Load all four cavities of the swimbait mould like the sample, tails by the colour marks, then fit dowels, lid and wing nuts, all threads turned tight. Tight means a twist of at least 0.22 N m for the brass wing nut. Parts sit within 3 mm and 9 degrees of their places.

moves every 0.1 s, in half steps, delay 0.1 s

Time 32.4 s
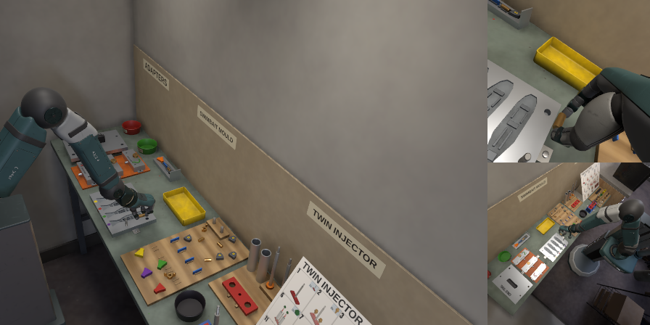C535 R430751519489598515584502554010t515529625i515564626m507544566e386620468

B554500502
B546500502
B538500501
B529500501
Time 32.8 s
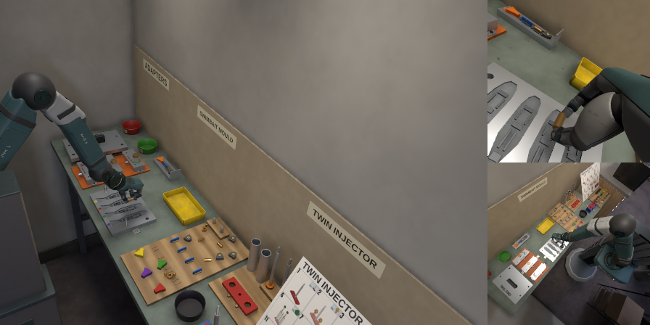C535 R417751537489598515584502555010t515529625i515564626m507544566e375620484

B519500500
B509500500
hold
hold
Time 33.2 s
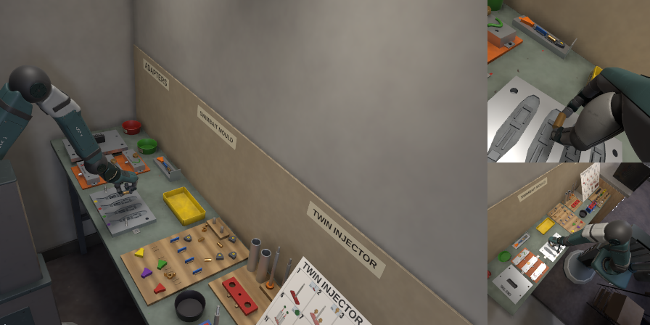C535 R413751543489598515584502555010t515529625i515564626m507544566e371620489

R500500500
hold
hold
R498518500498496498500
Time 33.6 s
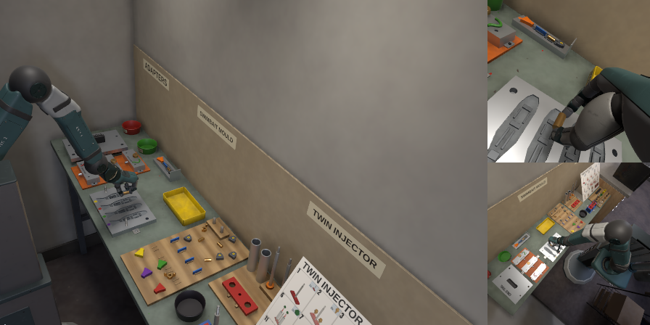C535 R413751543489598515584502555010t515529625i515564626m507544566e372620489

R494536501497492495500
R497538503497492497500
R498528502
R500516500
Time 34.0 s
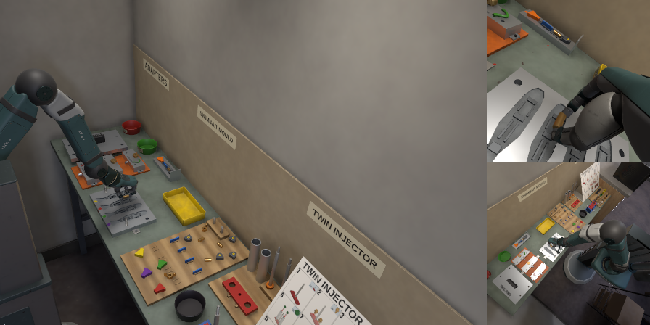C535 R413758543490599512581501558010t515529625i515564626m507544566e375625493

hold
R500500500
hold
R498500500
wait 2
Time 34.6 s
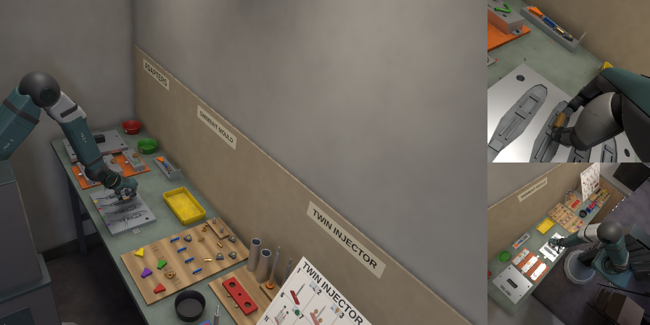C535 R412759543490599512581501558010t515529625i515564626m507544566e375625493

R498500500
hold
Rt499506498i501494498m500500501
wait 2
R502500500
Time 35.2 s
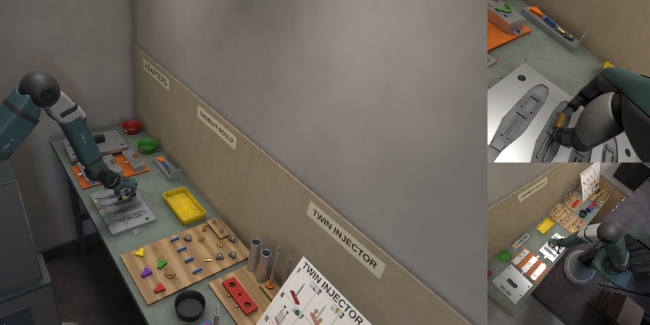C535 R412759543490599512581501558010t513529624i515564625m507544567e375626493

hold
R502500500
hold
hold
R500504498504506501500t502506499
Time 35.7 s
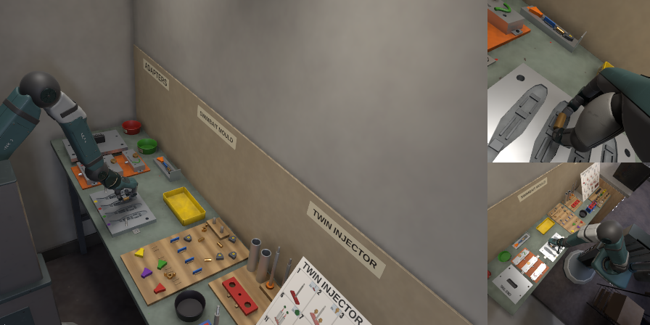C535 R413759543490599512581501558010t513529624i515564625m507544567e375626493

R500508498507512505500
hold
hold
Rt501508498i501493499m500500499
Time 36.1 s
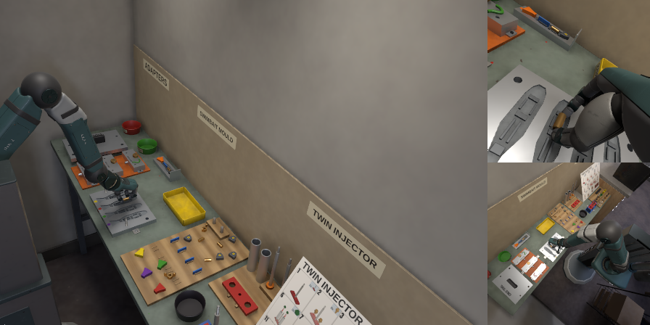C535 R413760543489598516584501554010t514529625i516564625m507544567e376626493

Rt501509498
Rt501507498m500500499
Rt500502499i500498499
Rt500499500i500501500m500500501
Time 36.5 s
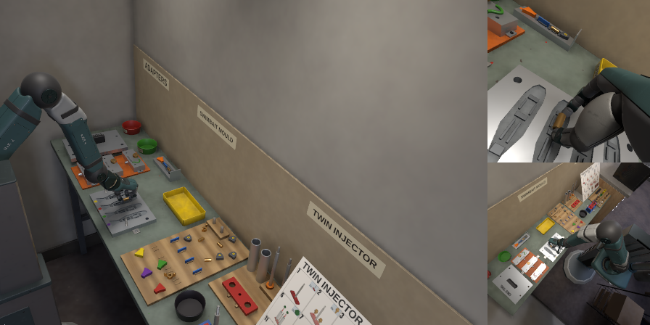C535 R413760543489598516584501554010t514529625i516563625m507544566e376626493

Rt500497500i500504500
Rt500495500i500506500
Rt501494500i500508500m500500502
Rt501494500i499509500m499501503
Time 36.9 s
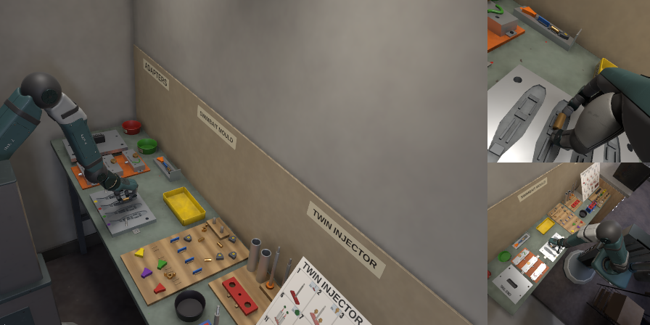C535 R413760543489598516584501554014t514526624i516566625m507544567e376626493

Rt501494500i499504500m499500506
R498500500t501493500i499500500
R498492500t501493501i500498500m500499504
R502484498t501496501i500497500
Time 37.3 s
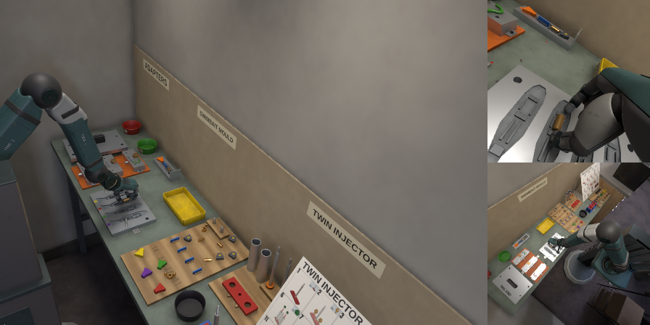C535 R413760543489598516584501554019t515524623i515572625m506544572e376626494

R522478487497500497500t500504500
R548478473494500493500t500510499i501495499m500500498
R576484461491498488500t500502500i500499500m500500501
R594490451486496484500t500503499i500495499m500500499
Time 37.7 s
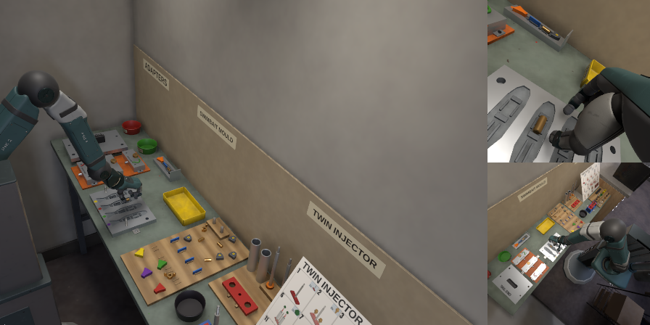C535 R422755538494599512584499555014t515527624i516568625m506543573e377624489

R603494445484496485500t500497501i500501501m500500502
R606494442484496483500m500500501
R606494442484494483500i500502501
R608494442482494483500t500499500
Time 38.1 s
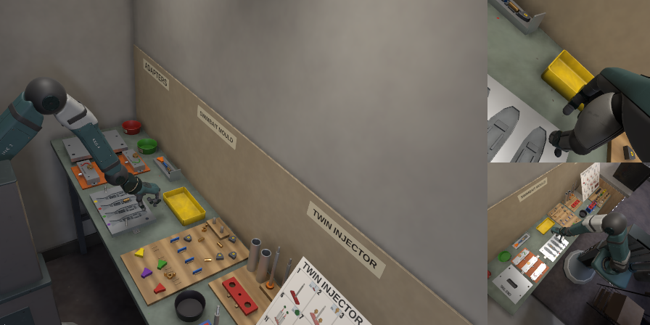C535 R441754528503600502582496557017t515524625i516569626m506543574e383625484

R608494442483492485500
R606494441481492486500
R608494440481490486500
R606494442481490486500
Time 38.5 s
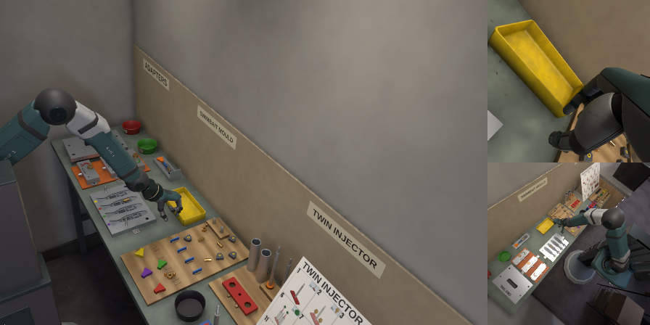C535 R464753516513599490578496563018t515524624i516570626m506543574e391629478

R603494445481490488500
R595494447481490490500
R576496455486492491500
R558498467488494492500
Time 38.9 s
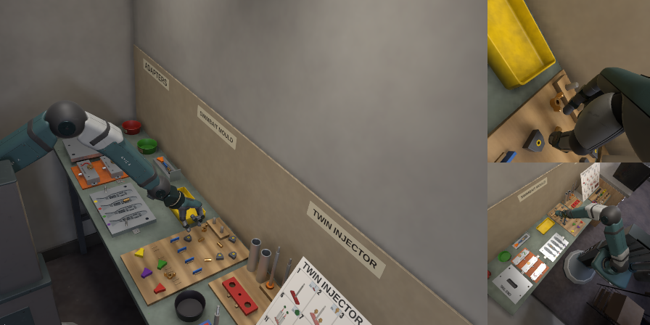C535 R485752505522595478573499569018t515524624i516570626m506543574e398635473

R531498483
hold
R502498498
hold
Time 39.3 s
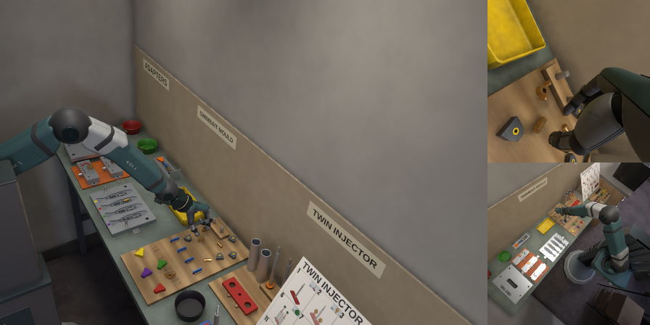C535 R490752501525593475571500570018t515524624i516570626m506543574e401638471

R500504500
R498522500
R498540498
R500544498
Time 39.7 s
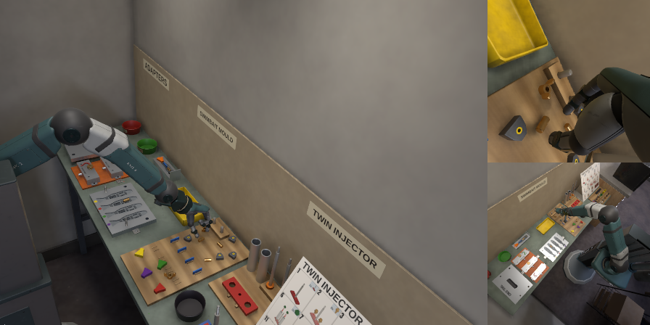C535 R490755501525593475571500570018t515524624i516570626m506543574e402639472

R500538498
R498522500
hold
hold
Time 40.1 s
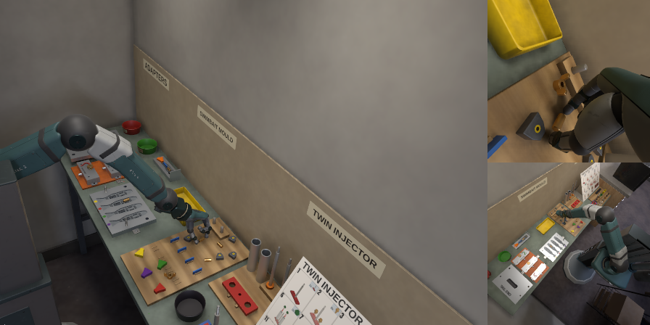C535 R490761501525593475571500570018t515524624i516570626m506543574e404644472

Rt500506500i500494500
R500500500
Rt500505500i500494500
Rt500505500i500493500
Rt500503499i500495499
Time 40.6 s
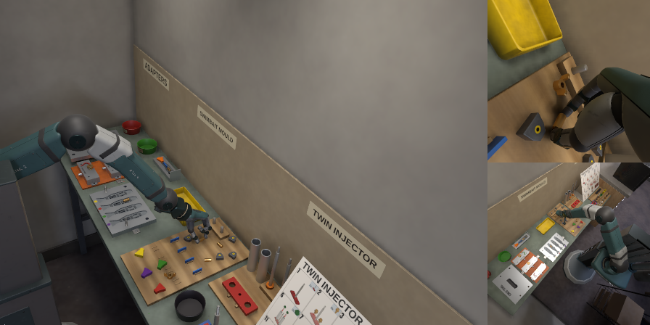C535 R490761501525593475571500570011t515528625i516565626m506543574e405644472

Rt501507498i501492497m500500498
Rt501511497i502489496m500500497
Rt501511497m500500497
Rt501512497i501489497m500500497
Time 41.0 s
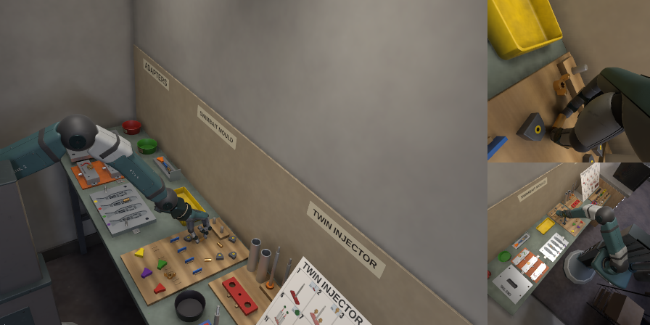C535 R490761501525593475571500570009t515528624i516563625m506543572e405644472

Rm500500497
Rm500500497
R500498500
R500490500m500500497
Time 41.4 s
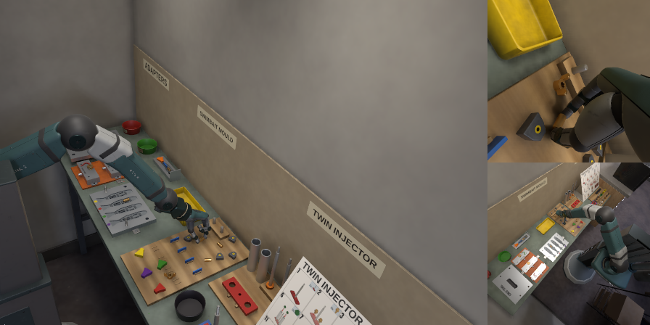C535 R490761501525593475571500570009t515529624i515563626m506544568e404644472

R496480501
R481470506502502502500m500500497
R462466514507504505500
R431476523512508508500m500501497
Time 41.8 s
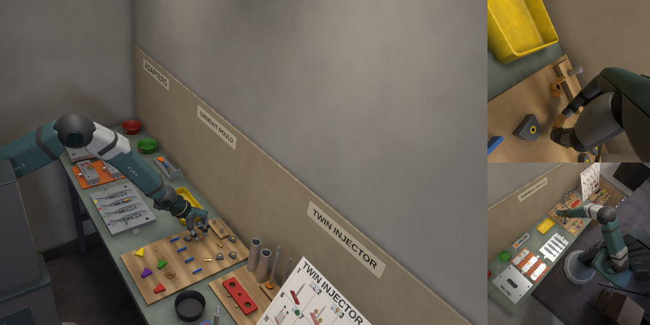C535 R488757502524594476572500570009t515529624i515563626m506544565e401638472

R405490533515510511500
R391498538515510511500
R390500540515508511500
R390500540515508513500
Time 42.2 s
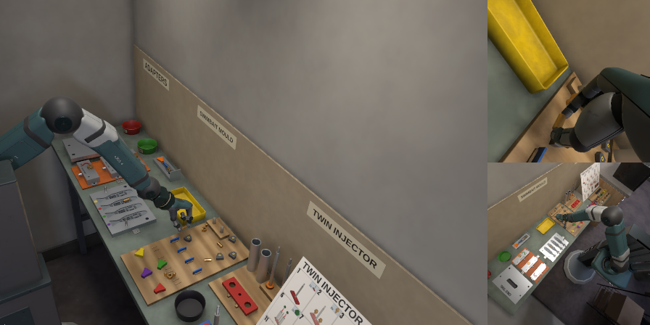C535 R471754508517597483576498565010t515529624i515563626m506545563e395632474

R390500540515508513500
R388500540515506513500
R388502542514506516500
R394502541512504516500
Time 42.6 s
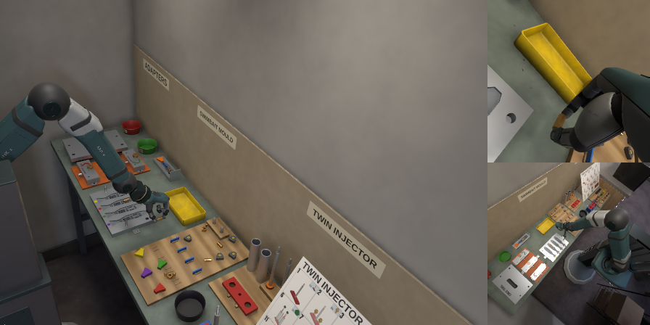C535 R444754517507600495580497560010t515529624i515563626m506545563e384624479

R408506536511502512500
R436518524508502509500
R466526515
R486520509
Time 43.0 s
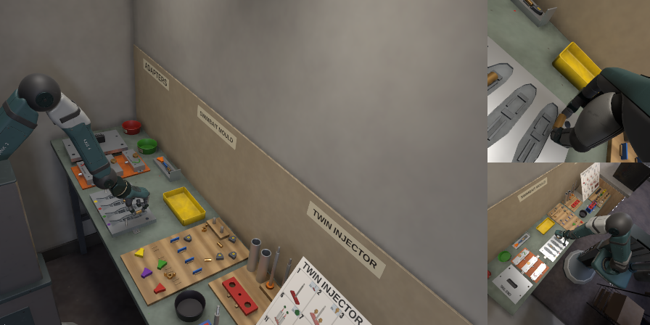C535 R428756523500600501581499559010t515529624i515563626m506545563e380622482

R495508505500500502500
hold
R500500500
hold
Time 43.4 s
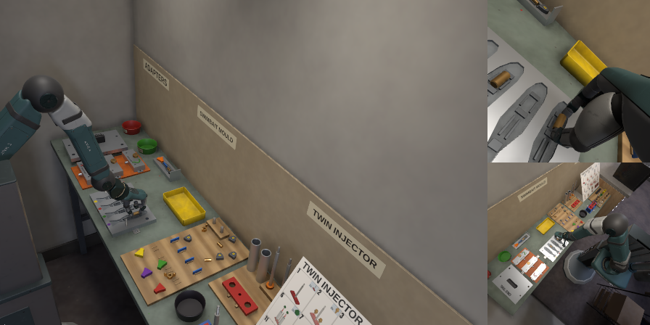C535 R427759524498600502581500558010t515529624i515563626m506545563e381624484

R500502500
R500504500t500512497
hold
hold
hold
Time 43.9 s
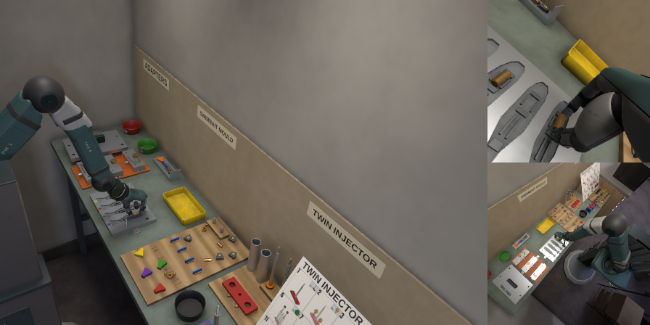C535 R427759524498600502581500558010t515529624i515563626m506545563e381624484

R498500500
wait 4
R500502500
hold
hold
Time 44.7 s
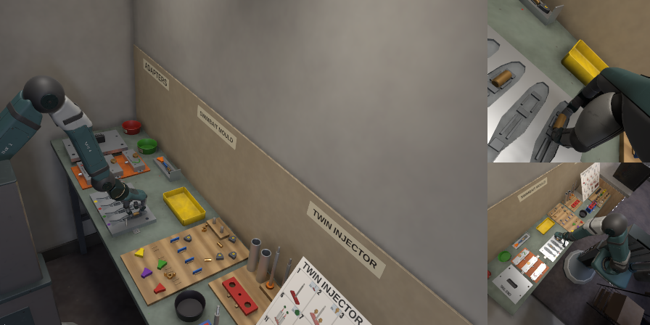C535 R426760524498600502581500558010t514529624i515563626m506545563e382625485

hold
Rt500506499i501494499
Rt500499500i500499500
Rt500498500i500502500
Rt500496500i500504500
Rt501494500i500508500m500500502
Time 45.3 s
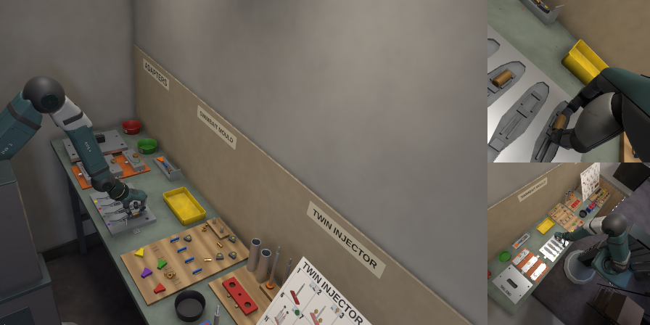C535 R426760524498600502581500558012t514527625i515564626m506545563e382625485

Rt501496500m500497504
R500500498m500498507
Ri500501500m500499507
Rm500501506
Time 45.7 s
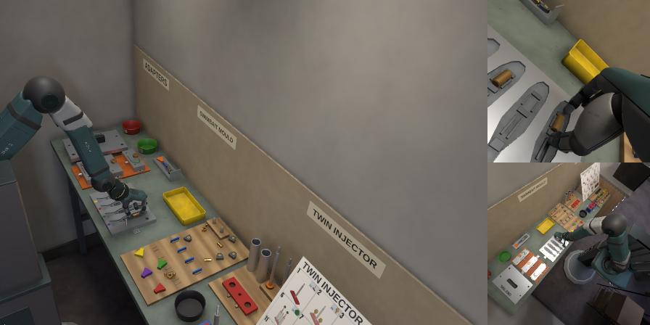C535 R426760524498600502581500558019t515523625i515571626m506542567e382625485

Rm500500502
R500496500m500500502
R500486500m500501502
R512478497500504500500t500501500i500498500
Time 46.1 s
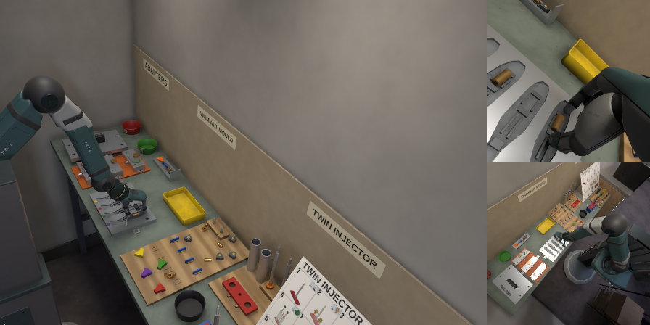C535 R426759524498600502581500558020t515522625i515571626m507542573e381624484

R535476491502512502500
R566480482507522503500
R590486473509530504500t500501500
R605488467509534504500
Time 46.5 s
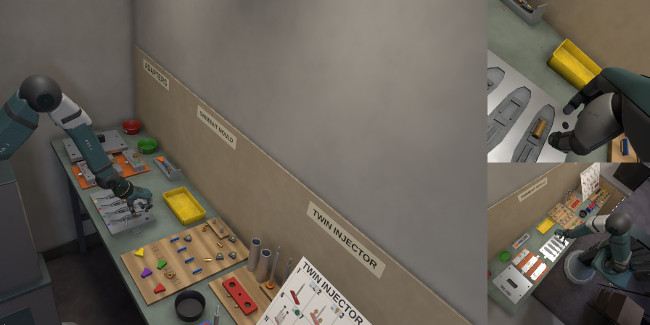C535 R433755522498600504586500551018t515523625i515570626m507544574e382623481

R611490466511534504500
R611490466511532504500
R607490465511530502500
R593490468509526502500
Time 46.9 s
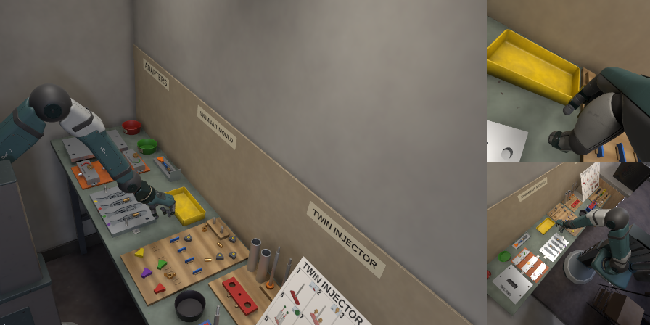C535 R456753516496599513596500529018t515524625i515570626m507544574e389627476

R572492474508520500500
R546496484504512499500
R521498491502506500500
hold
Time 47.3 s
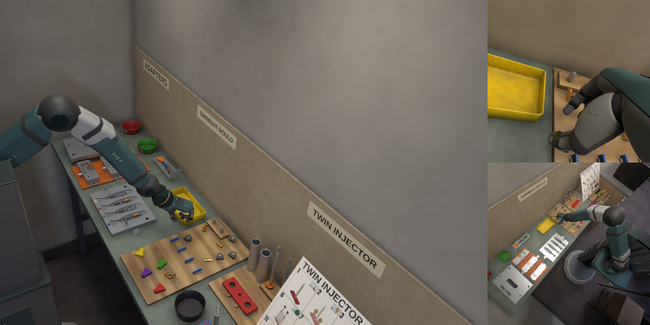C535 R471751512497598519599500515018t515524625i515570626m507544574e395631473

hold
hold
R502498498 B496500501
B486500501
